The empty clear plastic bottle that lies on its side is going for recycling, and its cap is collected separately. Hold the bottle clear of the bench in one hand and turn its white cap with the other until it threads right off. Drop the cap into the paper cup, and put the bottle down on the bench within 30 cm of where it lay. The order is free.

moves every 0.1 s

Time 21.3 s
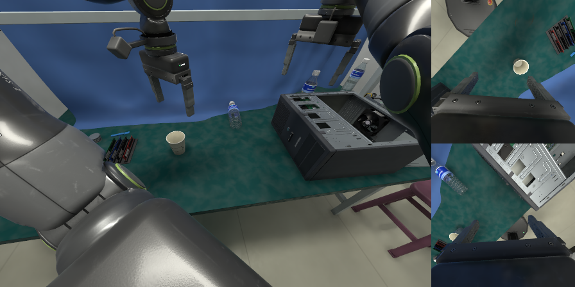C545 R559536352500600500580500440110e554508284 L468550338500600500420500560110e409479297

R500500496 L500499498
R500499496 L500498498
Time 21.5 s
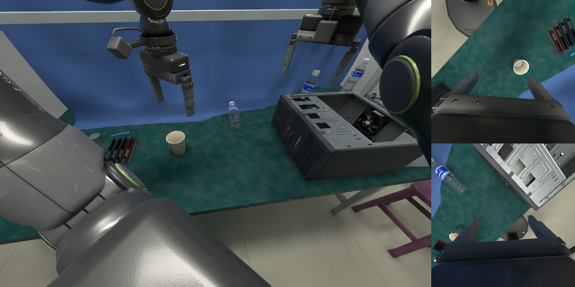C545 R559536352500600500580500440110e554508284 L469550338500600500420500560110e409479297

R500495496e500496501 L500494499e502494502
R500490496e499488500 L500489499e502488502
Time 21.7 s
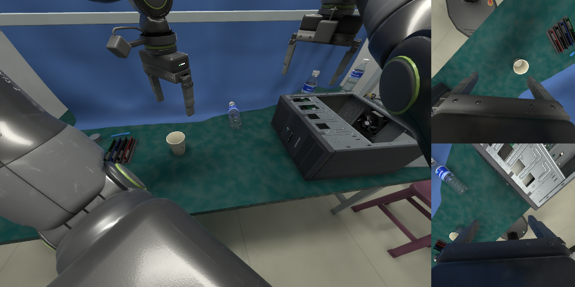C545 R559536352500600500580500440110e554509284 L468550338500600500420500560110e409480297

R500484496e500485500 L500484498e502484502
R500481496e502485502 L500480498e502481501
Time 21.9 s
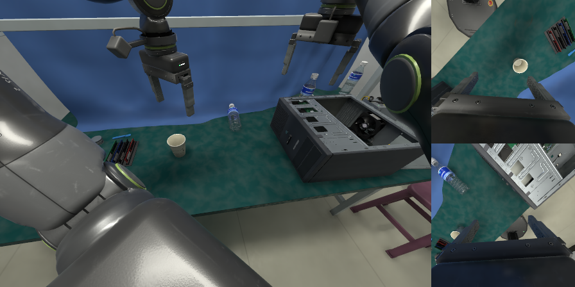C545 R559536352500600500580500440110e554508283 L469550338500600500420500560110e409480297

R501476497e503483502 L500475499e502478500
R501474497e503481501 L500473499e502476500
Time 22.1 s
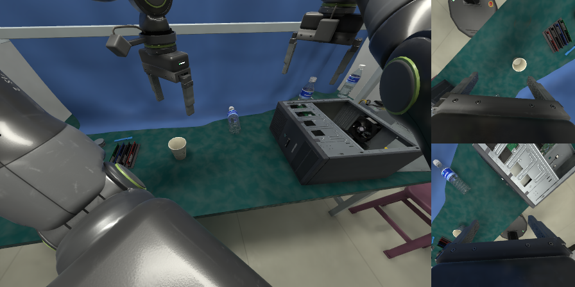C545 R559535352500600500580500440110e554509284 L468549338500600500420500560110e409480297

R500475496e501480501 L500474498e502477500
R500477496e500479500 L500476498e502477501
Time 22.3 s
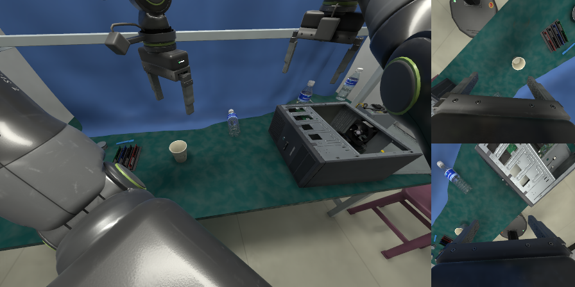C545 R559535352500600500580500440110e554509284 L468548338500600500420500560110e409480297

R500476497e500479500 L500476498e502477501
R500477497e500479500 L500477498e502477501
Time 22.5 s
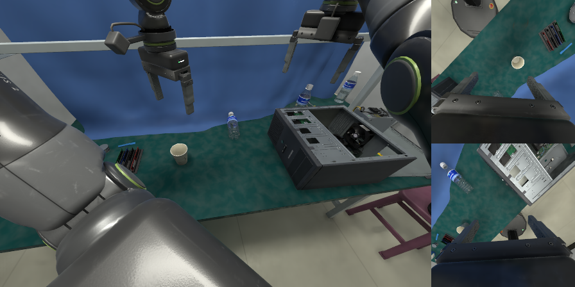C545 R559535352500600501580500440110e554509284 L468548338500600500420500560110e409480296

R500478497e500480501 L500477498e502478502
R500478497e500480501 L500477499e502478502
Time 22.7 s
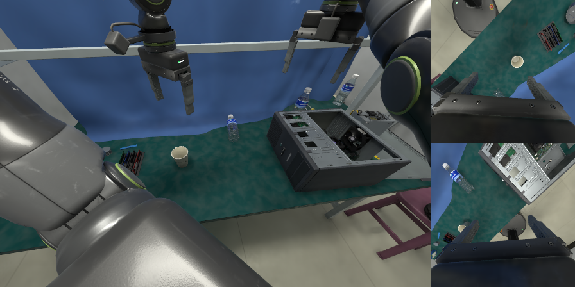C545 R559535352500600501580500440110e554509284 L468548338500600500420500560110e409480296

R500478497e500480501 L500478499e502478502
R500477496e500479500 L500477498e502477501
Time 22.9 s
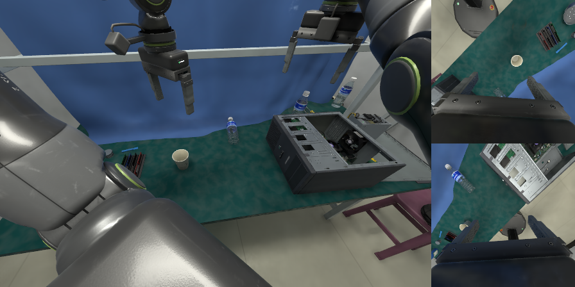C545 R559535352500600500580500440110e554509284 L468549338500600500420500560110e409480297

R500478496e500479500 L500477498e502477501
R500477496e500479500 L500476498e503477501
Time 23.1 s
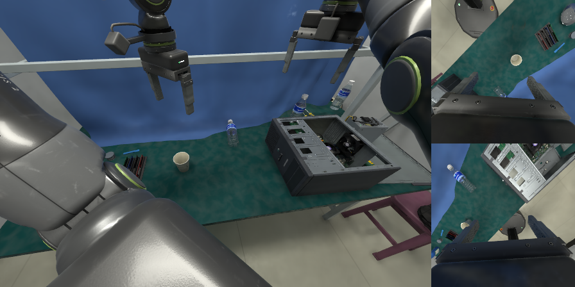C545 R559535352500600500580500440110e554509284 L468549338500600500420500560110e409480296

R500478497e501480501 L500477498e502478502
R500477497e501480501 L500477498e502478501
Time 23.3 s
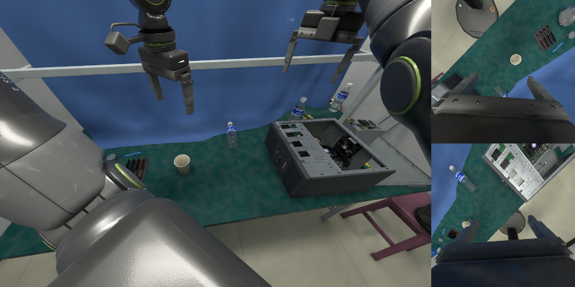C545 R559535352500600501580500440110e554509284 L468549338500600500420500560110e409480296

R500478496e500479500 L500477498e502477501
R500477496e500479500 L500476498e503477501
